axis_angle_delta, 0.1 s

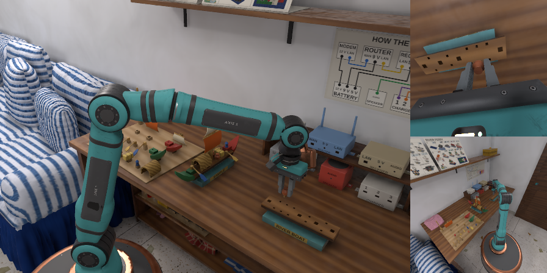R 528 -521 911, -1 -2 -100, -5 100 -2, 23. Base. Camera -299 -938 1609, 63 61 -48, 69 -73 -1

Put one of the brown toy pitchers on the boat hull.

position: 1.7 -6.4 -1.5; rotation: -0.96 -0.18 0.20 0.3; gripper: 0.0
base: 0.0 0.0 0.0
